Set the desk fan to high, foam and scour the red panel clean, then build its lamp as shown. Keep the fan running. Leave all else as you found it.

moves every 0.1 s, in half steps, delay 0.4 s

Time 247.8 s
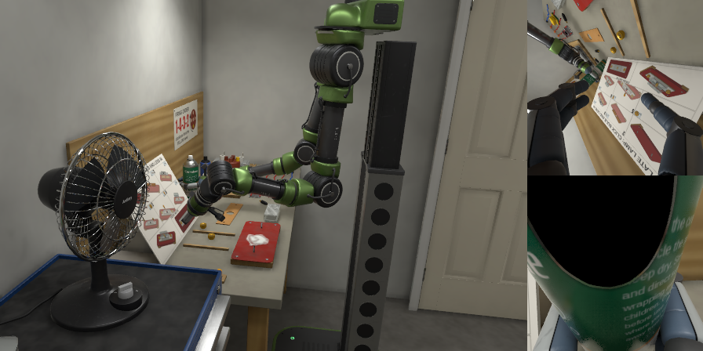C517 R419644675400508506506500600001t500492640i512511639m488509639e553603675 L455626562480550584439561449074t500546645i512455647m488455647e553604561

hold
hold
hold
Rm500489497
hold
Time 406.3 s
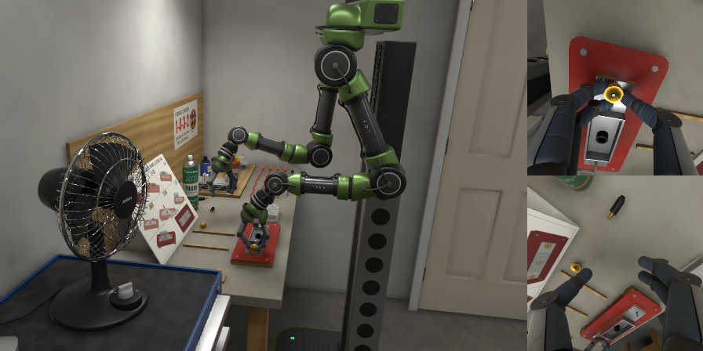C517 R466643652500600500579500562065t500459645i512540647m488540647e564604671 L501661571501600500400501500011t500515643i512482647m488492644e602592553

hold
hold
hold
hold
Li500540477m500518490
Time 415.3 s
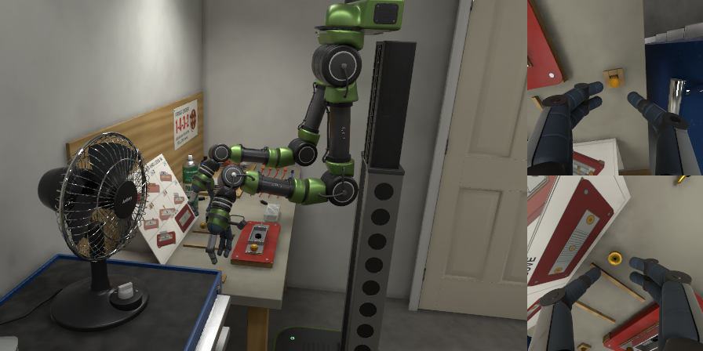C517 R451655628500600500579500562040t500471646i512528646m488528646e547601665 L476652533500600500461500408034t500526645i512475647m488474646e567604564

hold
R502530500
R500560498
R502574498
R500564498
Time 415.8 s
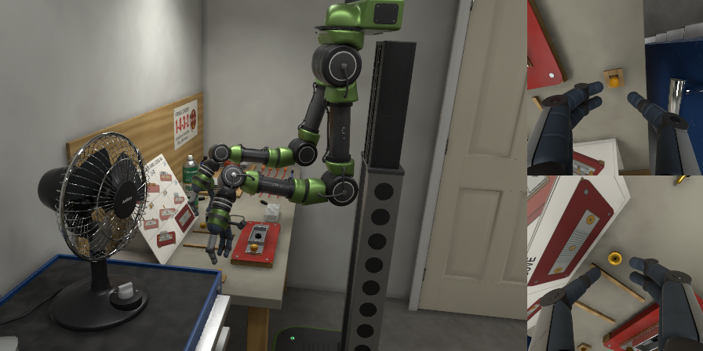C517 R451655628500600500579500562040t500471646i512528646m488528646e547601665 L476652533500600500461500408034t500526645i512475647m488474646e567604564

R502540500
hold
hold
hold
hold
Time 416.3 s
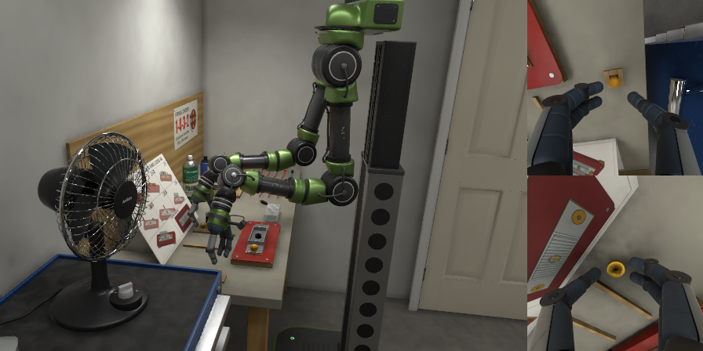C517 R450667627500600500579500562040t500471646i512528646m488528646e546601664 L476652533500600500461500408034t500526645i512475647m488474646e567604564

hold
hold
hold
hold
hold
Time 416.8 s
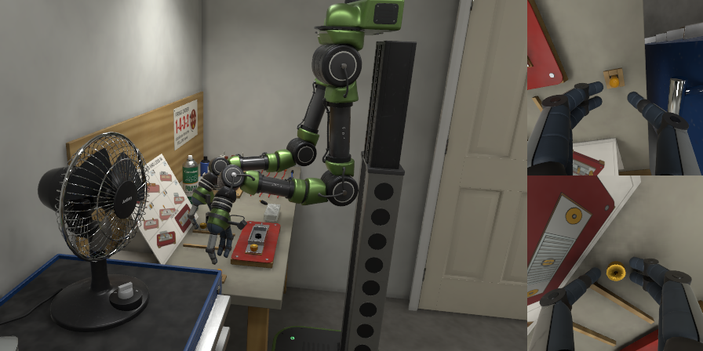C517 R450668627500600500579500562040t500471646i512528646m488528646e546601664 L476652533500600500461500408034t500526645i512475647m488474646e567604564

hold
hold
hold
hold
hold
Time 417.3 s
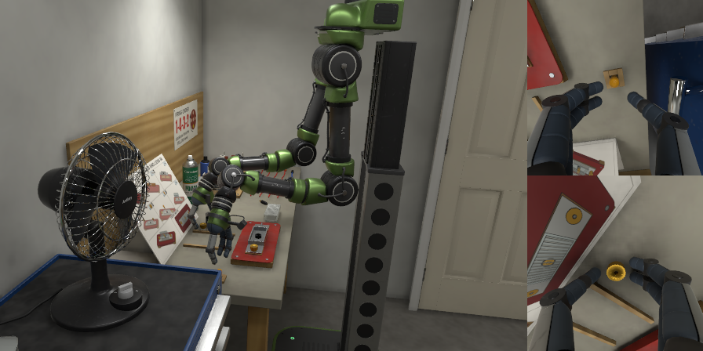C517 R450668627500600500579500562040t500471646i512528646m488528646e546601664 L476652533500600500461500408034t500526645i512475647m488474646e567604564

hold
hold
hold
hold
hold
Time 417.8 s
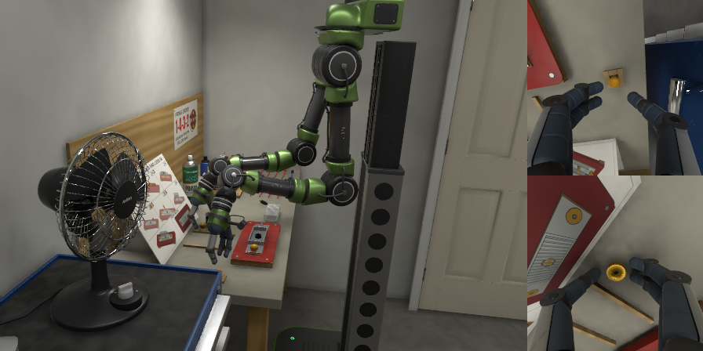C517 R450668627500600500579500562040t500471646i512528646m488528646e546601664 L476652533500600500461500408034t500526645i512475647m488474646e567604564

hold
hold
hold
hold
hold
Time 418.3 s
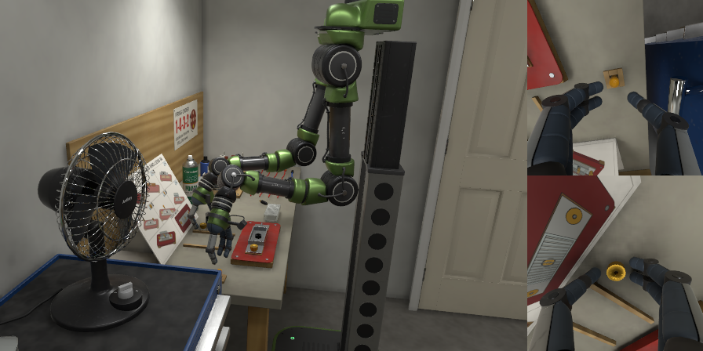C517 R450668627500600500579500562040t500471646i512528646m488528646e546601664 L476652533500600500461500408034t500526645i512475647m488474646e567604564

hold
hold
hold
hold
hold
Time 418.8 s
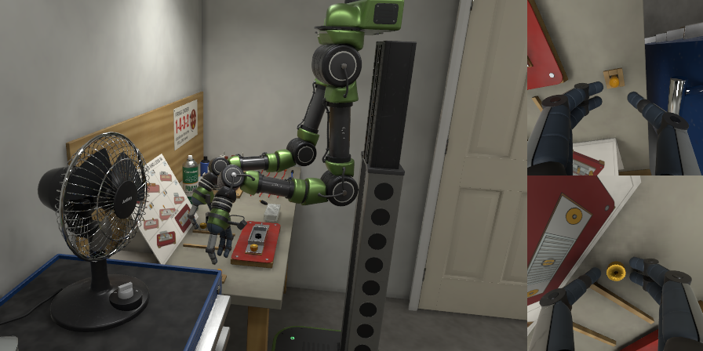C517 R450668627500600500579500562040t500471646i512528646m488528646e546601664 L476652533500600500461500408034t500526645i512475647m488474646e567604564

hold
hold
Rt500501500i500499500
R502498502500502500500t500505500i500495500m500496500
R502496502500504500500
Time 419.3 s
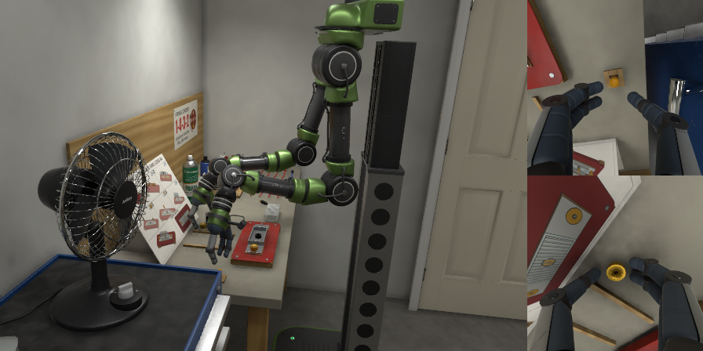C517 R450668627500600500579500562040t500471646i512528646m488528646e546601664 L476652533500600500461500408034t500526645i512475647m488474646e567604564

R502496502500502500500t500505500i500495500m500496500
Rt500505500i500495500m500496500
R500498500500498500500t500505500i500495500m500496500
Rt500505500i500495500m500496500
Rt500505500i500495500m500496500
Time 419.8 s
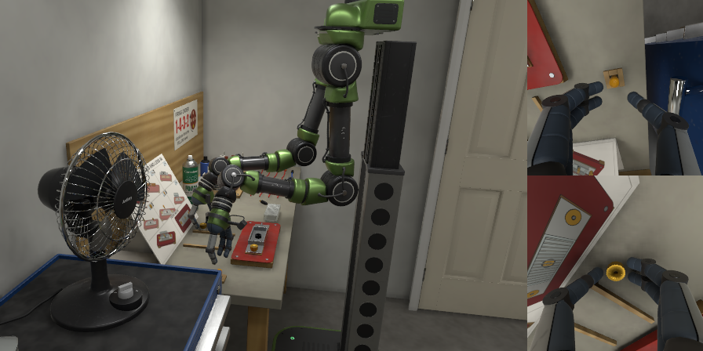C517 R450668628500600500580500561032t500475646i512524646m488525646e546601664 L476652533500600500461500408034t500526645i512475647m488474646e567604564

Rt500505500i500495500m500496500
Rt500500499i500501500m500496501
Rt500499500i500501500m500496501
Rt500507498i500495498m500497499
Rt500513496i500490497m500494497
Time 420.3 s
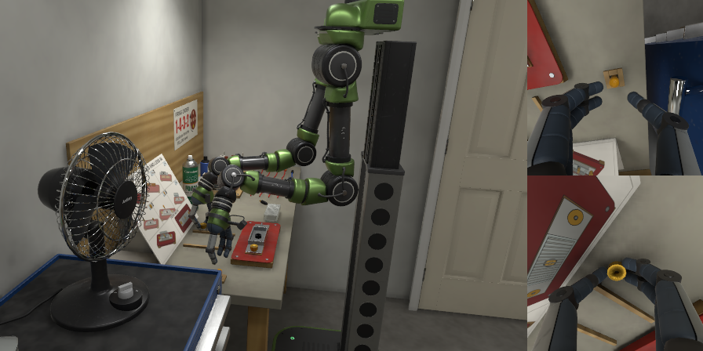C517 R450668627500600500579500561021t500481646i512518647m488520646e546601664 L476652533500600500461500408034t500526645i512475647m488474646e567604564

Rt500511497i500492498m500496498
Rt500510496i500491497m500494497
Rt500510496m500493497
Ri500490497
hold
